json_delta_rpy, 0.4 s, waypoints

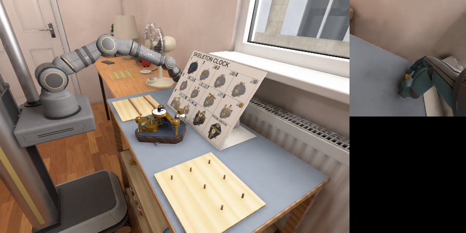R 692 -35 -1, 0 0 -100, 87 -50 0, 13, tips 14 21 90, 14 58 91, 5 37 62. Base. Camera 157 -876 428, 41 76 -50, 88 -47 1

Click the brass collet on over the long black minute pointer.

{"arm": {"position": {"x": -0.7, "y": -0.1, "z": -5.3}, "thumb": {"thumb_x": -0.3, "thumb_y": 0.0, "thumb_z": 0.1}, "index": {"index_x": -1.1, "index_y": 0.9, "index_z": 1.4}, "middle": {"middle_x": 0.0, "middle_y": 0.0, "middle_z": 0.1}}}
